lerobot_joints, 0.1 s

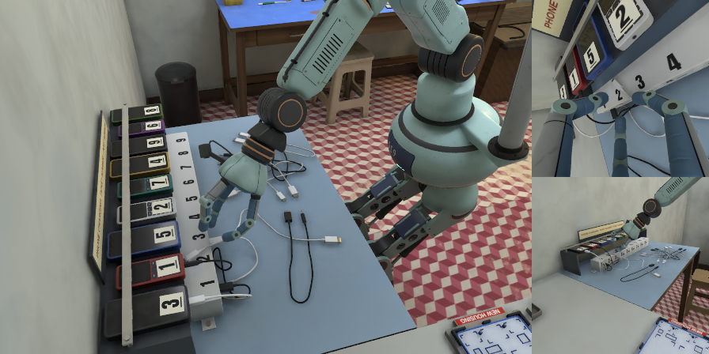R joints -25 33 89 20 5 157, 630 322 103, 60 37 -71, -65 -29 -70, 40, tips 0 -28 147, 24 14 147, -24 14 147. Torso joints 203. Base. Camera 659 833 672, -18 -73 -66, -97 24 0
{"j1.pos": -24.8, "j2.pos": 32.7, "j3.pos": 88.9, "j4.pos": 20.2, "j5.pos": 4.9, "j6.pos": 157.2, "grip.pos": 28, "thumb_x.pos": 0.0, "thumb_y.pos": -28.0, "thumb_z.pos": 146.7, "index_x.pos": 24.4, "index_y.pos": 13.6, "index_z.pos": 146.6, "middle_x.pos": -23.9, "middle_y.pos": 14.0, "middle_z.pos": 147.0, "t1.pos": 203.3, "forward.pos": 0.0, "left.pos": 0.0, "turn_left.pos": 0.0}

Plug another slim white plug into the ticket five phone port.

{"j1.pos": -23.4, "j2.pos": 35.7, "j3.pos": 79.1, "j4.pos": 15.7, "j5.pos": 23.1, "j6.pos": 154.7, "grip.pos": 28, "thumb_x.pos": 0.0, "thumb_y.pos": -28.4, "thumb_z.pos": 147.0, "index_x.pos": 24.2, "index_y.pos": 13.4, "index_z.pos": 146.8, "middle_x.pos": -24.0, "middle_y.pos": 14.0, "middle_z.pos": 147.0, "t1.pos": 203.3, "forward.pos": 0.1, "left.pos": 0.1, "turn_left.pos": 0.0}
